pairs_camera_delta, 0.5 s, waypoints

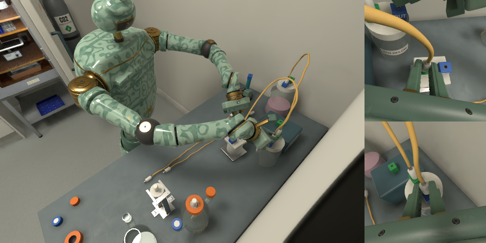R 346 60 705, 82 19 54, 27 70 -66, 14. L 258 24 793, 24 97 1, -96 23 -15, 14. Base. Camera 772, -6 -67 -74

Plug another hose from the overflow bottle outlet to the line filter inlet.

R: position x=+0 y=+2 z=+2 rotation rx=+0.0 ry=-0.5 rz=+0.3 grip=-14 | L: position x=+0 y=-4 z=-5 grip=-14 | base forward=+0 left=+0 turn_left=+0.0
